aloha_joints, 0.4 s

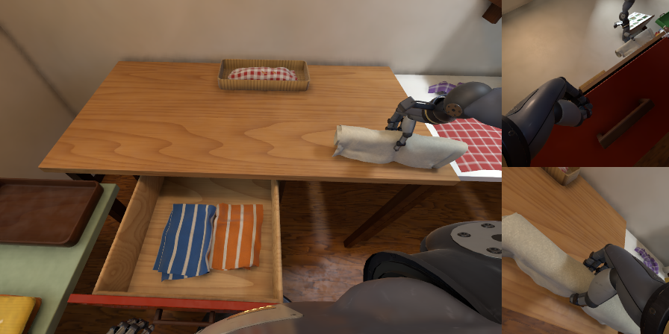R joints 41 101 -63 102 73 -38 37, 427 -580 925, -6 2 -100, 93 -36 -6, 47, tips 17 3 124, 21 66 125, 4 65 126, -13 63 122, -28 86 109. L joints 22 70 -122 107 -122 -76 145, 182 209 782, 56 -55 -61, -43 43 -79, 0, tips 15 -43 124, 21 -53 125, 4 -51 125, -12 -51 121, -27 -53 109. Torso joints 704. Base. Head -18 54. Camera 120 -23 1406, 56 -18 -81, -31 -95 0
[0.376, 1.215, -2.133, 1.866, -2.133, -1.333, 2.525, 0.00, 0.015, -0.043, 0.124, 0.021, -0.053, 0.125, 0.004, -0.051, 0.125, -0.012, -0.051, 0.121, -0.027, -0.053, 0.109, 0.707, 1.760, -1.091, 1.779, 1.274, -0.665, 0.645, 0.49, 0.017, 0.003, 0.124, 0.021, 0.066, 0.125, 0.004, 0.065, 0.126, -0.013, 0.063, 0.122, -0.028, 0.086, 0.109, 0.704, 0.000, 0.000, 0.000, -0.314, 0.943]

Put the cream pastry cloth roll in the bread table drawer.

[0.375, 1.214, -2.134, 1.864, -2.134, -1.334, 2.525, 0.00, 0.016, -0.046, 0.122, 0.021, -0.050, 0.124, 0.004, -0.051, 0.125, -0.012, -0.051, 0.121, -0.027, -0.053, 0.109, 0.708, 1.762, -1.089, 1.782, 1.276, -0.669, 0.645, 0.33, 0.017, 0.034, 0.121, 0.020, 0.051, 0.121, 0.005, 0.056, 0.123, -0.013, 0.058, 0.121, -0.027, 0.087, 0.109, 0.704, 0.000, 0.000, 0.000, -0.314, 0.943]
